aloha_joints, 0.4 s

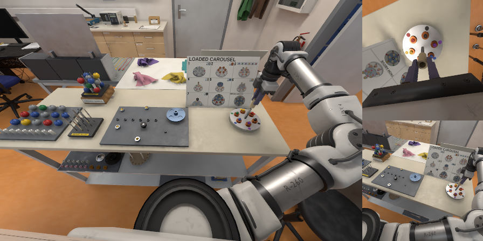R joints 70 103 -85 73 -79 99 -84, 748 -325 158, 0 0 -100, -100 3 0, 23. Torso joints 615. Base. Camera 248 6 544, 66 5 -75, 8 -100 0
[1.226, 1.797, -1.475, 1.280, -1.382, 1.724, -1.459, 0.21, 0.615, 0.000, 0.000, 0.000]

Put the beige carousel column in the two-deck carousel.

[1.233, 1.773, -1.491, 1.303, -1.398, 1.699, -1.449, 0.00, 0.615, 0.000, 0.000, 0.000]
